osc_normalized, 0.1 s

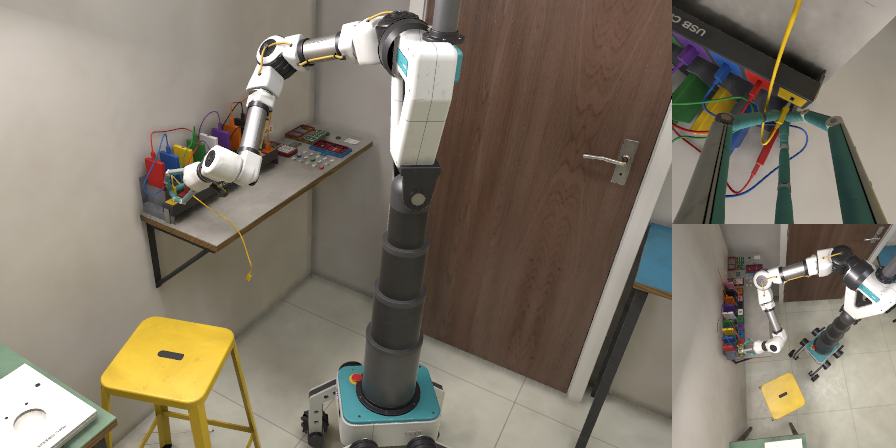R 637 -332 920, 58 -58 -57, 71 71 -1, 3, tips 0 -12 199, 4 4 198, -5 3 198. Base. Camera 324 1204 1737, -10 -85 -52, -100 9 4

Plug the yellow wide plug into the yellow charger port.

[0.003, -0.003, -0.004, 0.002, 0.002, 0.042, 0.77, 0.000, 0.000, 0.000, 0.000, 0.000, 0.000, 0.000, 0.000, 0.000, 0.000, 0.000, 0.000]
